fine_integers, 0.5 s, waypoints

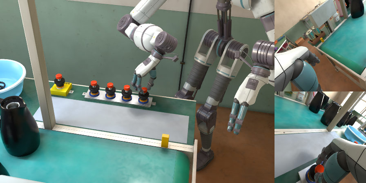R 526 11 92, 0 1 -100, 96 -27 -1, 24, tips 21 36 153, 34 79 154, 9 81 154. L 516 522 250, -1 0 -100, -94 -34 0, 119, tips 21 14 152, 30 -130 154, 6 -130 154. Base. Camera 1368 933 992, -53 -61 -59, -77 64 3
52557,1082,9150,-24936,-18934,-30,2363,2145,3567,15284,3367,7869,15417,854,8070,15410,51643,52201,24986,25689,-18042,-74,11900,2137,1350,15194,2993,-12961,15360,578,-13012,15448,0,0,0

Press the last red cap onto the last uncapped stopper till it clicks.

52557,1082,9550,-25031,-18767,39,4081,2139,2517,15286,3375,9092,15417,854,9210,15410,51670,52170,24970,25693,-18046,-67,11900,2134,1348,15195,2994,-12956,15361,578,-13006,15449,-4,-7,3
